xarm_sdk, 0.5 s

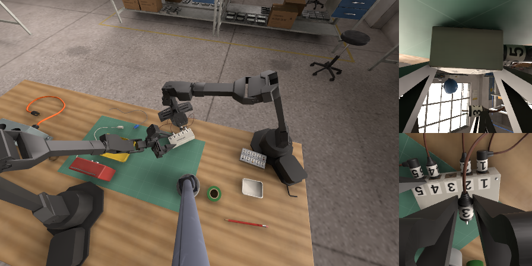R 275 -38 96, -17 -5 -98, 13 -99 2, 14. L 237 20 37, 15 -85 -51, 98 17 0, 56. Camera -97 -20 649, 47 -15 -87, -31 -95 0
right.set_servo_cartesian([274.8, -37.8, 96.3, 178.6, 10.2, 7.3])
right.set_gripper_position(178)
left.set_servo_cartesian([236.6, 19.6, 37.0, 179.7, 59.2, 99.8])
left.set_gripper_position(715)

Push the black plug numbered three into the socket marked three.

right.set_servo_cartesian([305.1, -15.2, 44.8, 178.1, 10.3, 10.1])
right.set_gripper_position(49)
left.set_servo_cartesian([236.4, 19.7, 37.2, 179.7, 59.3, 99.8])
left.set_gripper_position(586)
